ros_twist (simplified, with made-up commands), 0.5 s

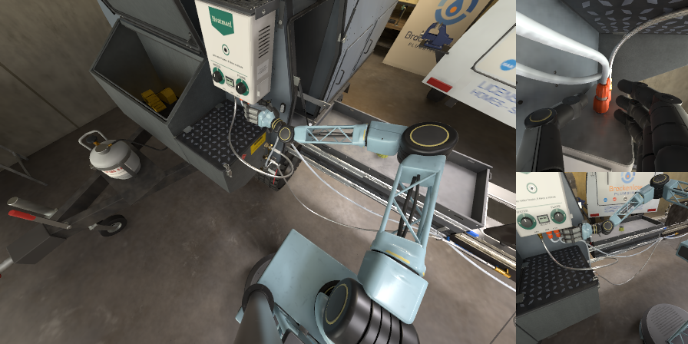R 593 736 1256, 24 97 0, -97 24 0, 49, tips 0 -37 176, 30 35 178, 0 35 178, -30 35 178. Base. Camera -6 244 1854, 41 31 -86, 61 -80 0

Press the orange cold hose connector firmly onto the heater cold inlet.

twist: {linear: {x: 0.013, y: 0.053, z: 0.004}, angular: {x: 0.00, y: -0.01, z: 0.01}}
gripper: {position: 0.048}
thumb: {thumb_x: 0.000, thumb_y: 0.000, thumb_z: 0.000}
index: {index_x: 0.000, index_y: 0.000, index_z: 0.000}
middle: {middle_x: 0.000, middle_y: 0.000, middle_z: 0.000}
ring: {ring_x: 0.000, ring_y: 0.000, ring_z: 0.000}
cmd_vel: {linear: {x: 0.000, y: 0.000}, angular: {z: 0.000}}
